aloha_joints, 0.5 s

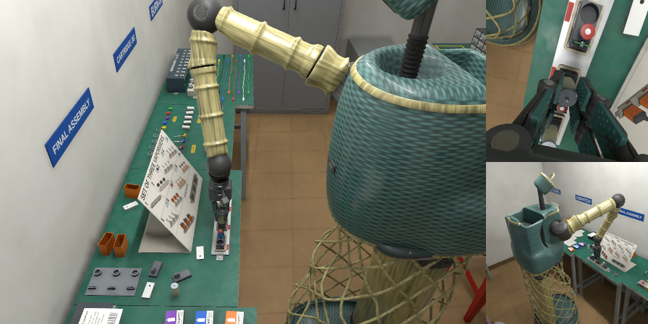R joints 115 25 14 128 -118 -26 21, 501 -231 82, 0 0 -100, 99 -12 0, 19. Torso joints 813. Base. Camera 535 809 1104, -9 -79 -60, -99 11 0
[2.011, 0.428, 0.244, 2.230, -2.052, -0.456, 0.359, 0.17, 0.813, 0.000, 0.000, 0.000]

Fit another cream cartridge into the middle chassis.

[1.971, 0.435, 0.257, 2.207, -2.080, -0.466, 0.374, 0.10, 0.813, 0.000, 0.000, 0.000]
